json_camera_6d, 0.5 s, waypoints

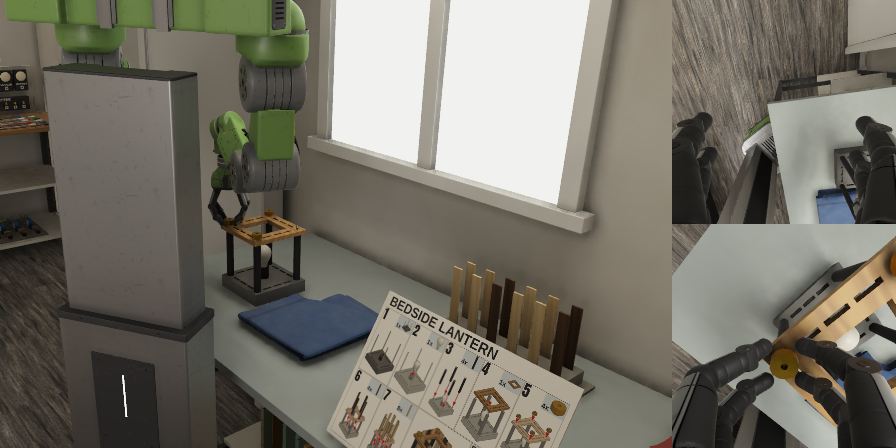R -296 -15 1828, -4 94 34, 100 3 1, 20, tips 18 -18 147, 18 18 147, -18 18 147, -18 -18 147. L -610 -186 1870, -3 94 34, 85 -15 50, 126, tips 18 74 147, 18 -74 147, -18 -74 147, -18 74 147. Base. Camera 826, 4 -94 -34
{"right": {"position": [-0.296, -0.015, 1.828], "rotation": [-0.001, -0.341, 0.940, 0.999, 0.035, 0.013], "gripper": 0.020, "thumb": [0.018, -0.018, 0.147], "index": [0.018, 0.018, 0.147], "middle": [-0.018, 0.018, 0.147], "ring": [-0.018, -0.018, 0.147]}, "left": {"position": [-0.610, -0.186, 1.870], "rotation": [-0.524, -0.302, 0.796, 0.851, -0.152, 0.503], "gripper": 0.126, "thumb": [0.018, 0.074, 0.147], "index": [0.018, -0.074, 0.147], "middle": [-0.018, -0.074, 0.147], "ring": [-0.018, 0.074, 0.147]}, "base": [0.000, 0.000, 0.000]}

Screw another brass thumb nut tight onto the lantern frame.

{"right": {"position": [-0.296, -0.015, 1.828], "rotation": [-0.577, -0.298, 0.761, 0.816, -0.168, 0.553], "gripper": 0.002, "thumb": [0.018, -0.008, 0.147], "index": [0.018, 0.009, 0.147], "middle": [-0.018, 0.009, 0.147], "ring": [-0.018, -0.009, 0.147]}, "left": {"position": [-0.609, -0.186, 1.870], "rotation": [-0.524, -0.304, 0.796, 0.851, -0.151, 0.503], "gripper": 0.126, "thumb": [0.018, 0.074, 0.147], "index": [0.018, -0.074, 0.147], "middle": [-0.018, -0.074, 0.147], "ring": [-0.018, 0.074, 0.147]}, "base": [0.000, 0.000, 0.000]}
